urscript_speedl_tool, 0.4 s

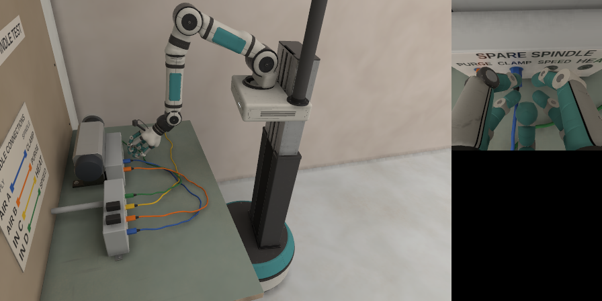R -365 811 1146, -70 69 -19, 38 58 72, 25, tips 0 -24 147, 23 -8 147, 9 14 147, 12 -17 93, -16 -5 147. Base. Camera 904, 4 56 83, 100 -7 0

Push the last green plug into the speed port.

speedl(in_tool([0.193, 0.127, -0.036, -0.35, 0.33, 0.33]), a=5)
rq_move(215)
set_thumb([0.000, 0.000, 0.000])
set_index([0.000, 0.000, 0.000])
set_middle([0.000, 0.000, 0.000])
set_ring([0.000, 0.000, 0.000])
set_little([0.000, 0.000, 0.000])
set_base([0.000, 0.000, 0.000])
